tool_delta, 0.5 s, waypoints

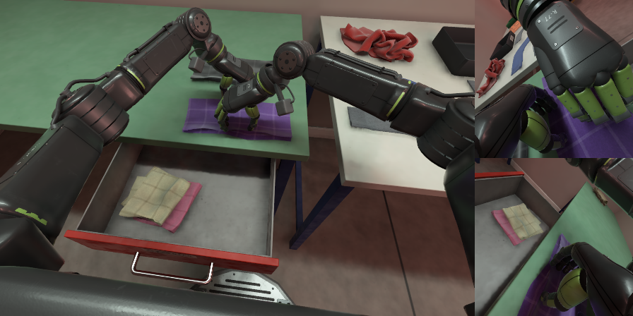R 2 452 408, -2 100 6, -100 -2 5, 49, tips 15 15 125, 21 79 125, 4 78 125, -13 79 122, -28 81 109. L 4 455 510, 0 100 0, -100 0 5, 48, tips 15 -15 125, 21 -78 125, 4 -78 125, -13 -79 121, -28 -80 109. Base. Head 7 56. Camera 1295, 0 83 56, 100 0 0

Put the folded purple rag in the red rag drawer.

R502500506500500500499t501501499i500500500r500501500l500500500 L502500505500500500501t500500500i500500500m501499500r500500500l500500500 B500500500
